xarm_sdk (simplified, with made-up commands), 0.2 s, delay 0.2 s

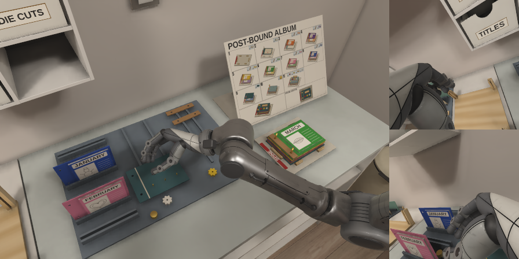R 606 -136 905, 31 74 -59, 95 -28 14, 24, tips 15 31 135, 25 70 135, 6 70 135, -12 72 131. L 673 252 1166, 0 0 -100, -100 0 0, 104, tips 9 10 133, 25 -112 135, 7 -113 135, -11 -113 131. Base. Camera 280 118 1473, 40 -54 -74, -81 -59 0
right.set_servo_cartesian([605.7, -136.4, 905.0, 166.9, -52.5, 83.9])
right.set_gripper_position(193)
right.move_thumb(15.2, 30.7, 134.6)
right.move_index(24.7, 70.3, 134.9)
right.move_middle(6.4, 70.4, 134.9)
right.move_ring(-11.7, 71.5, 131.5)
left.set_servo_cartesian([673.3, 252.2, 1165.8, 179.9, 0.0, -90.0])
left.set_gripper_position(850)
left.move_thumb(8.8, 9.9, 133.1)
left.move_index(24.9, -112.5, 134.8)
left.move_middle(6.5, -112.5, 135.3)
left.move_ring(-11.3, -113.2, 131.3)
base.move(0.0, 0.0, 0.0)

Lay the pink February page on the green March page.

right.set_servo_cartesian([621.1, -102.6, 905.3, 168.5, -56.9, 75.8])
right.move_thumb(15.3, 30.2, 134.6)
left.set_servo_cartesian([673.2, 251.8, 1165.9, 179.9, 0.0, -90.0])
base.move(0.1, 0.0, 0.0)
